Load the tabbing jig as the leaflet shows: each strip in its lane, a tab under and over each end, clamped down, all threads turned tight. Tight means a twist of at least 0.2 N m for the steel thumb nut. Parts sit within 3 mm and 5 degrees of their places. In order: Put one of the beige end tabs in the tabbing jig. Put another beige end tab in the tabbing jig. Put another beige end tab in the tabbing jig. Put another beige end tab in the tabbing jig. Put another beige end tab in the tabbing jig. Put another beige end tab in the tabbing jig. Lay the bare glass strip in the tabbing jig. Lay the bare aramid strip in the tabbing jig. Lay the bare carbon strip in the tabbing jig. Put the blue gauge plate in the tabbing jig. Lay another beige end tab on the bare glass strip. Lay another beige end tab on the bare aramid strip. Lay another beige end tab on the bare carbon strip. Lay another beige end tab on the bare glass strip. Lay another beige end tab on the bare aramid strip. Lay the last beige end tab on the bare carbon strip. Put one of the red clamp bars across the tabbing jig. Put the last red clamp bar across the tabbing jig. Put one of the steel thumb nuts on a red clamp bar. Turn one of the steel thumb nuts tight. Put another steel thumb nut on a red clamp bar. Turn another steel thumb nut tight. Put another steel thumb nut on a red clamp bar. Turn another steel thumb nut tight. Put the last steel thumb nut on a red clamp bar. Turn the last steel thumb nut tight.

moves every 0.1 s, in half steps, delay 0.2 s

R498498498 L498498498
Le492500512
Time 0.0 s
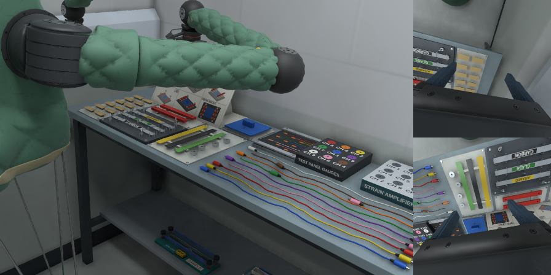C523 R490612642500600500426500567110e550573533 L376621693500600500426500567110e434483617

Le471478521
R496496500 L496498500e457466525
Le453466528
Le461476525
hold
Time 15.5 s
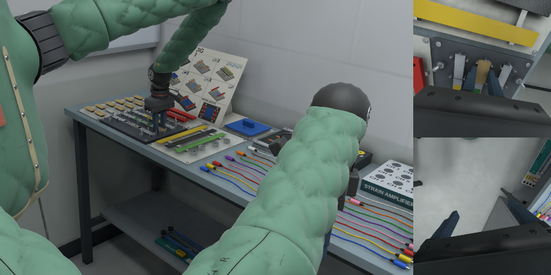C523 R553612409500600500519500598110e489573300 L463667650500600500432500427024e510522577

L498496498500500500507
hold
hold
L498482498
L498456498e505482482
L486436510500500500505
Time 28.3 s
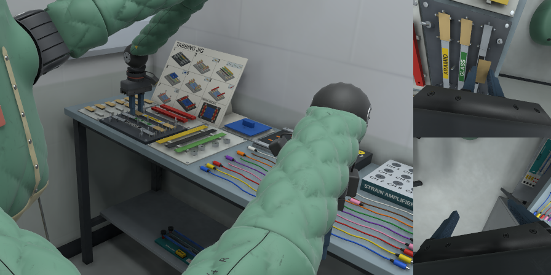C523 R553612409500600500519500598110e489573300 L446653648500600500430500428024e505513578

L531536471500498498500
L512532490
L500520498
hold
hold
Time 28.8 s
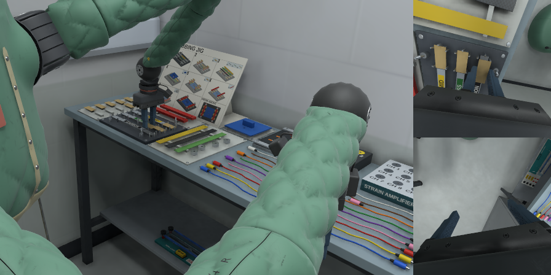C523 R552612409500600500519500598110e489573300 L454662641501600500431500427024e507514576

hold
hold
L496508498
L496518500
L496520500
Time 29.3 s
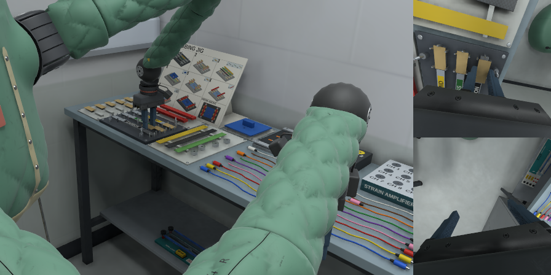C523 R553612409500600500519500598110e489573300 L454663641501600500431500427024e507515577

L498516498
L500508496
L500502496
L500500496
L498500498500500500510
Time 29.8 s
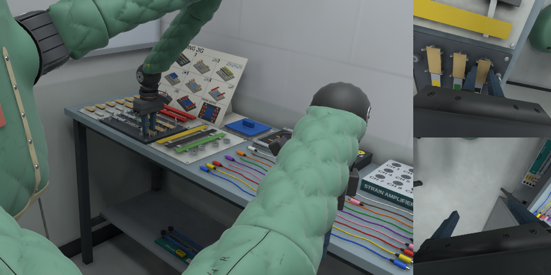C523 R553612409500600500519500598110e489573300 L454667641501600500431500427024e506517578

L498498498500500500507
hold
hold
hold
hold
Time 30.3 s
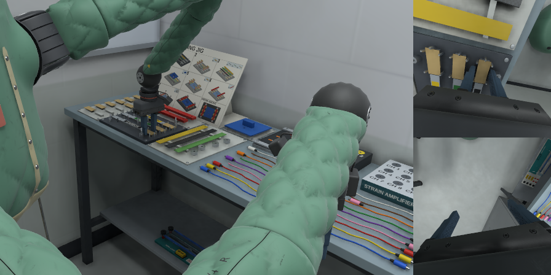C523 R553612409500600500519500598110e489573300 L454667641500600500431500427031e507517578

L498466498
L494436504500500500505e513474468
L485428531e505480482
L472438563e496500506
L463464585e485522533
L457484599e478538549
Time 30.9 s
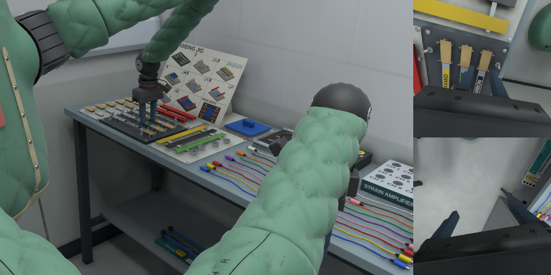C523 R553612408500600500519500598110e489573300 L452654648500600500431500427036e506513577

L455494602e472542555
L455496604e466540557
L455496602
L455494600
L455494600
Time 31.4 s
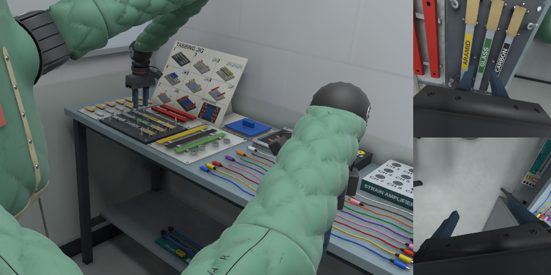C523 R553612409500600500519500598110e489573300 L440653676500600499431499427036e496523593

L457498599e450546558
L457500601e444546558
L457504599e442550556
L457514593e438556556
L465526579e438552550
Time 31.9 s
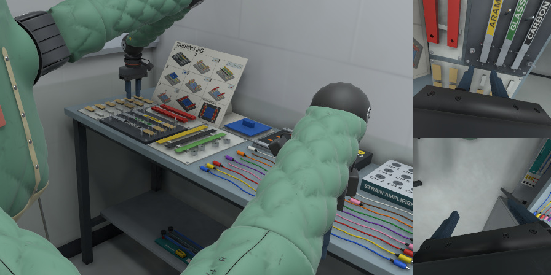C523 R553612409500600500519500598110e489573300 L429653704500600499431499427036e481535609

L478536549e453542536
L491536518e475528519
L500520502
hold
hold
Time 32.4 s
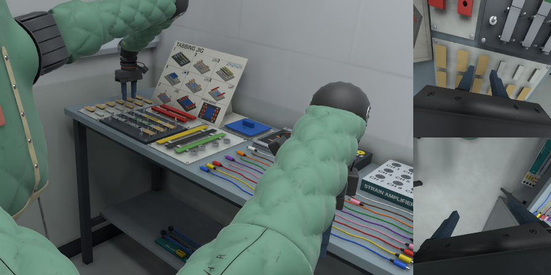C523 R553612409500600500519500598110e489573300 L424662716500600499431500427036e470543617

hold
L498514498
L498528498
L498528498
L498520498
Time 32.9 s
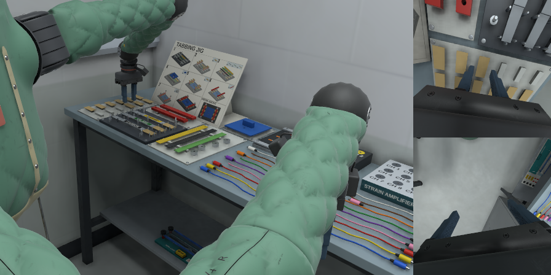C523 R553612409500600500519500598110e489573300 L424665715500600500431500427036e469545618

L498512498
hold
hold
L498496498500500500483
hold
hold
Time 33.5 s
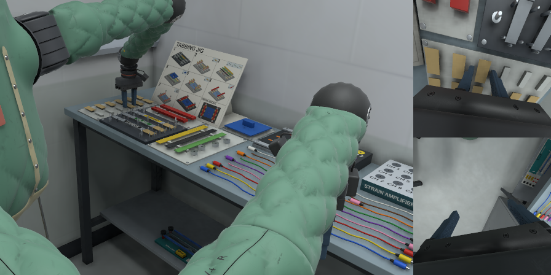C523 R553612409500600500519500598110e489573300 L424669715500600500431500427036e468546619

hold
L498492496
L498466496500500500493
L498436492500500500504
L503424464e543460469
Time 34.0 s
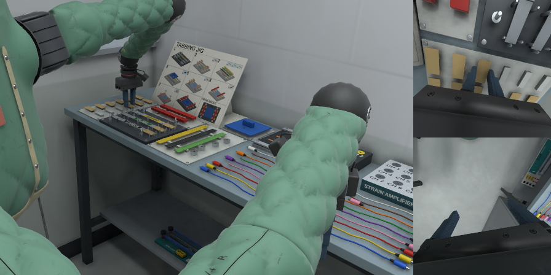C523 R553612409500600500519500598110e489573300 L424668715500600499431500427024e469545618

L506430430e557446456
L507454406
L508484394
L509514396
L507532408e533482469
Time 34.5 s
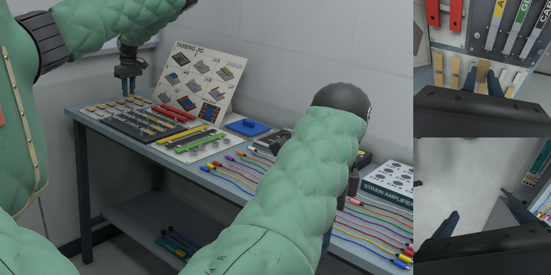C523 R553612408500600500519500598110e489573300 L426652699500600500431500427024e484532606

L502542442e514496488
L499540476e500510502
L498524494
hold
hold
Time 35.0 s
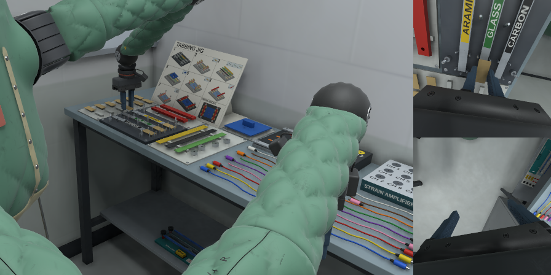C523 R553612409500600500519500598110e489573300 L427662684500600499431500427024e486530604

hold
hold
hold
L496508500
L496518500
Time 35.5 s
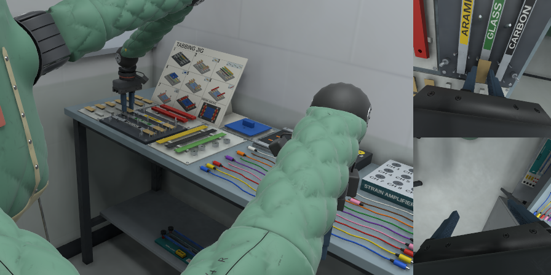C523 R553612409500600500519500598110e489573300 L428662683500600500431500427024e486530604

L496520498
L498516498
L498510498
L496504500
hold
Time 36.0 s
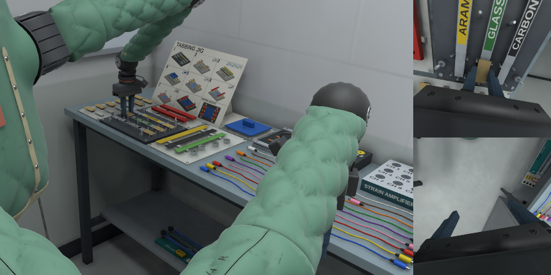C523 R553612409500600500519500598110e489573300 L428667684500600499431500427024e485533606

L496498500502500500510
L496498500502500500507
hold
L498496498
L498490498
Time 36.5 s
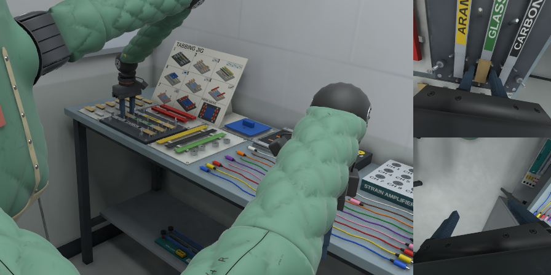C523 R553612409500600500519500598110e489573300 L427668684500600500431500427034e484533606

L498466498
L498442502500500500505
L503434528
L506438560e496502504
L509458588
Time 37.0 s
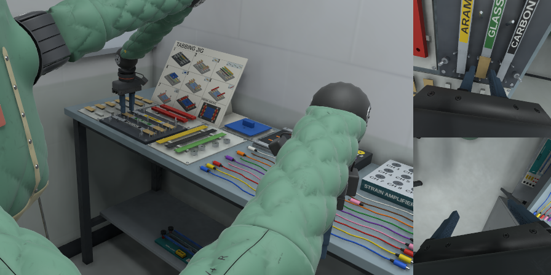C523 R553612409500600500519500598110e489573300 L427660685500600500431500427036e487530603

L511480602
L512496606
L511504602
L511514592e445550544
L509526578e441548542
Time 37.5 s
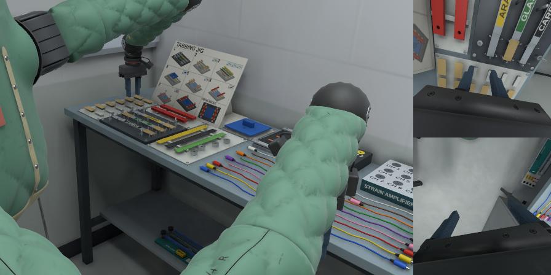C523 R552612409500600500519500598110e489573300 L431653710500600499431499427036e478540612

L504534548e455542532
L501534518
L500520502
hold
hold
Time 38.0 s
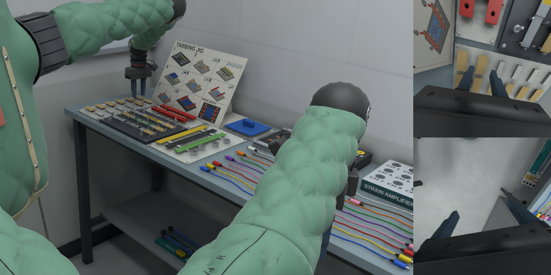C523 R552612409500600500519500598110e489573300 L433661725500600500431499427036e468548619

hold
L498514498
L500528498
L500528500
L498520500
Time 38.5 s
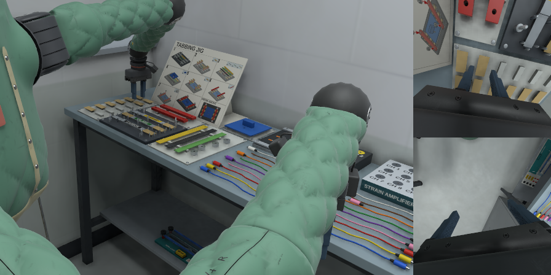C523 R553612409500600500519500598110e489573300 L433664725500600500431500427036e467549620

L496512496
L498502496
hold
L498496498500500498483
hold
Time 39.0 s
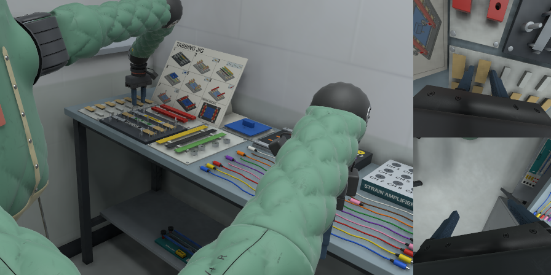C523 R553612409500600500519500598110e489573300 L433669725500600500431500427036e466551620

L496498498500500500500
L498496498
L498492498
L498472498500500500493
L498448494500500500504
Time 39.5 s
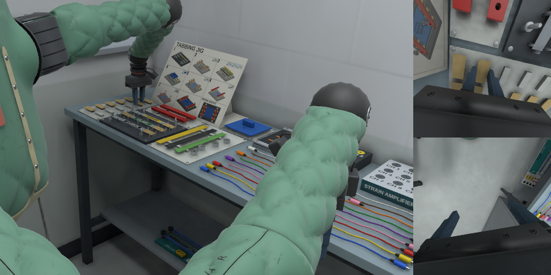C523 R553612409500600500519500598110e489573300 L433669725500600500431500427024e466551620

L501432476e533470481
L503430456e545458470
L504446432e557458460
L505468414e561460454
L507490406e557464454
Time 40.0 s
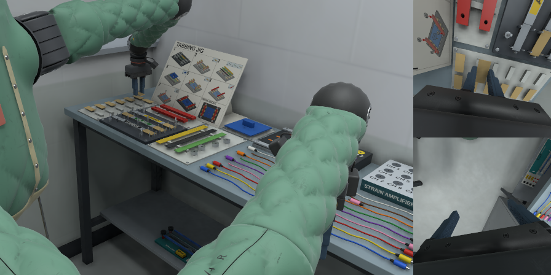C523 R553612409500600500519500598110e489573300 L434654716501600500431501427024e476540613

L507506406e549470458
L505522420
L504534436
L501538462
L500532486
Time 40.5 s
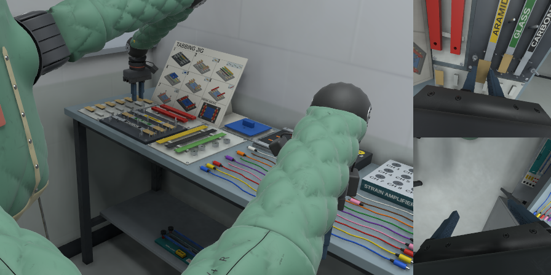C523 R553612409500600500519500598110e489573300 L436657694500600500431500427024e487532604

L498518498
hold
hold
hold
hold
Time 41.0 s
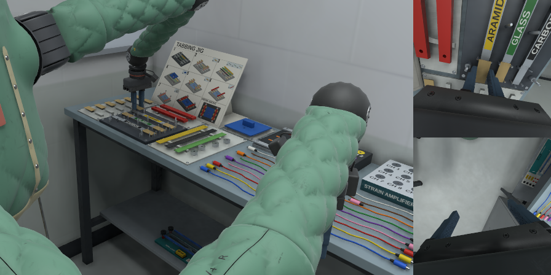C523 R553612409500600500519500598110e489573300 L437662693500600500431500427024e487534604

L496506498
L496518498
L496520498
L498516498
L498508500
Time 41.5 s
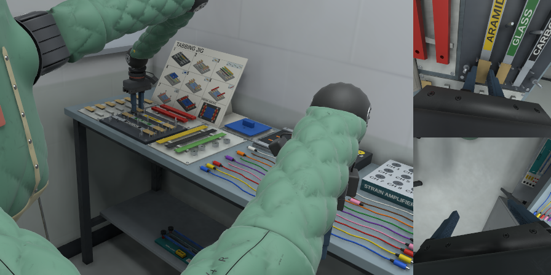C523 R553612409500600500519500598110e489573300 L436665693500600500431500427024e486535605

L496502500
L496500500
L496498498500500500510
L496498498500500500507
hold
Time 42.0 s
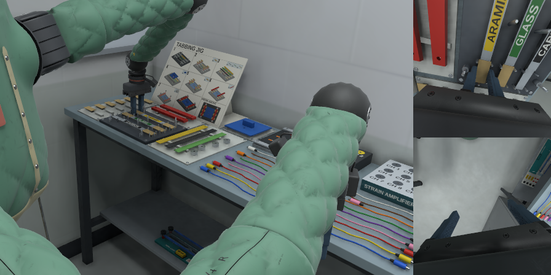C523 R553612409500600500519500598110e489573300 L436667693500600500431500427024e486536606

hold
L498490498e500498500
L498468498
L494444500500500500505
L470432503
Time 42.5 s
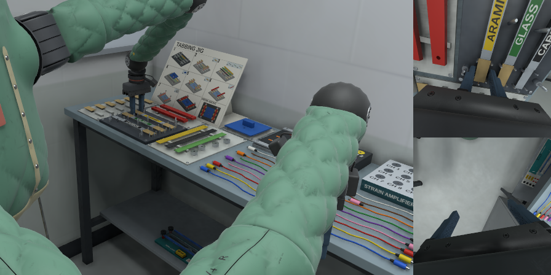C523 R553612409500600500519500598110e489573300 L436665693500600500431500427031e486534606

L440438506
L414458509e473500521
L396478511e457506533
L392492514
L392498514
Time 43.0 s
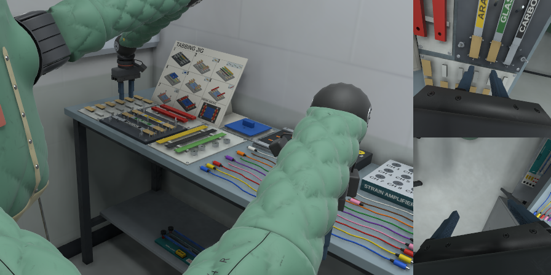C523 R553612409500600500519500598110e489573300 L419653695500600500431500427036e481532609

L394500512
L398504509
L404516509
L422528509
L450534506
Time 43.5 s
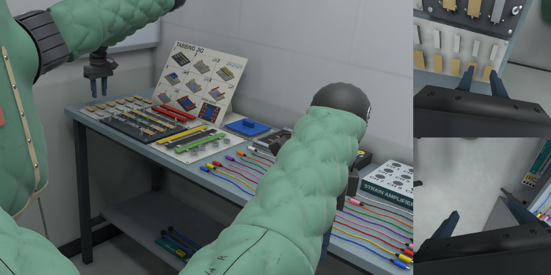C523 R553612409500600500519500598110e489573300 L392655698500600499431500427036e466539619

L482534503
L496520498
hold
hold
hold
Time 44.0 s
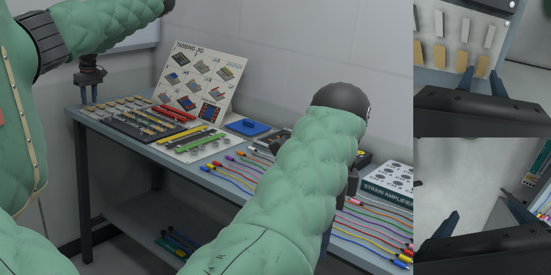C523 R553612409500600500519500598110e489573300 L386662700500600500431500427036e460543622

L498514498
L500528498
L500530498
L498522498
L496512496
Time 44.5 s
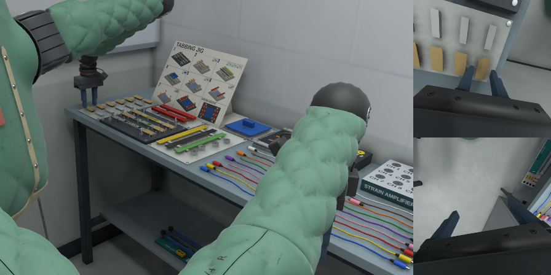C523 R552612409500600500519500598110e489573300 L386667699500600500431500427036e459544623

hold
L500498498
L500498498500500500483
L498498498
hold
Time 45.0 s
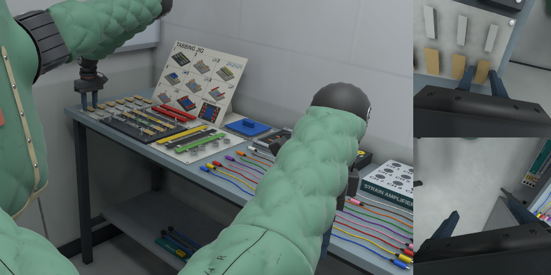C523 R553612409500600500519500598110e489573300 L386669699500600500431500427036e458545624

hold
L498492498
L498466498502500498493e510484494
L502440496502500498504
L523430479500500500500
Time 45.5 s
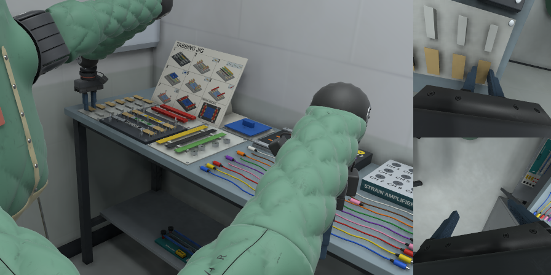C523 R553612409500600500519500598110e489573300 L386666699500600500431500427024e459543623

L549434460
L570452446
L580474437
L584492435
L582504435e558464450
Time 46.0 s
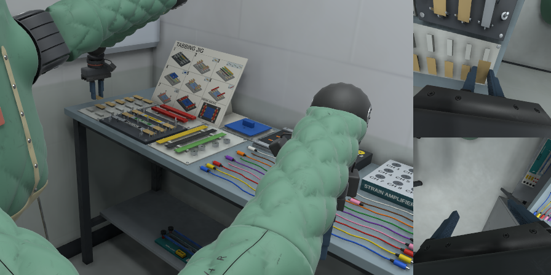C523 R553612409500600500519500598110e489573300 L400653688500600501431501427024e475533612

L574518440
L562528448
L539536467
L514534488
L500522498
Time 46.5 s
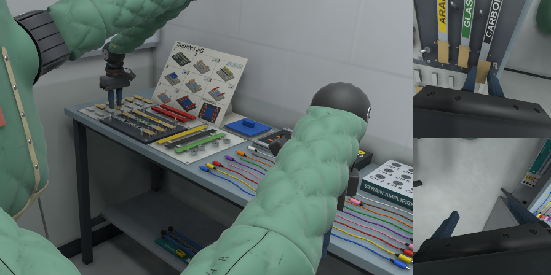C523 R553612409500600500519500598110e489573300 L419659675500600500431500427024e486527603

hold
hold
hold
hold
hold
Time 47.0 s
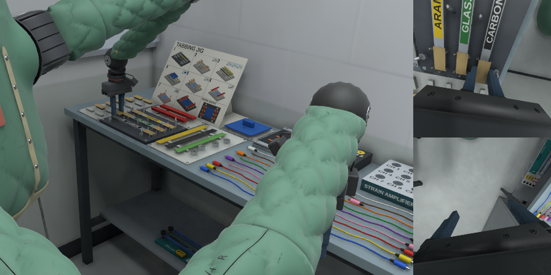C523 R552612409500600500519500598110e489573300 L419662674500600500431500427024e486528604

L498508498
L498520498
L496520500
L498514500
L498510498
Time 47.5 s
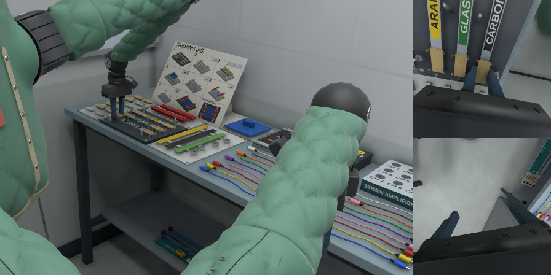C523 R553612409500600500519500598110e489573300 L419665674500600500431500427024e485529605

L496504498
L494500500
L496498500500500500510
L496498500500500500507
hold
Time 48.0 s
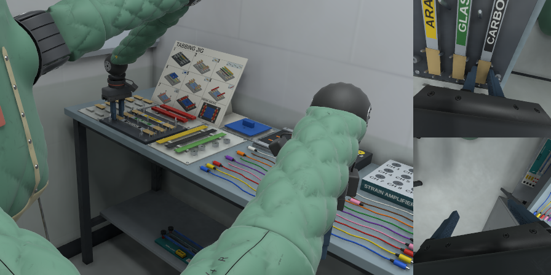C523 R553612409500600500519500598110e489573300 L419667674500600500431500427024e484530606

hold
hold
hold
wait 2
L498468498
L502440496500504500503e521478477
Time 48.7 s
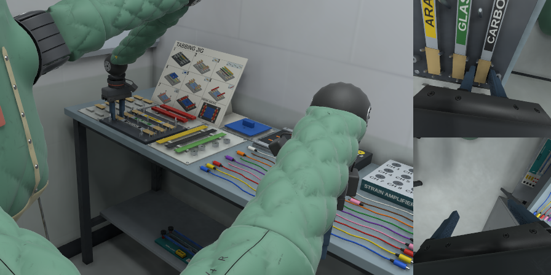C523 R553612409500600500519500598110e489573300 L419668675500600500431500427031e484531606

L520422487500518500500e533460461
L539422479500536500500
L563438466500544500500
L581462457500544500500
L589480455500544500500
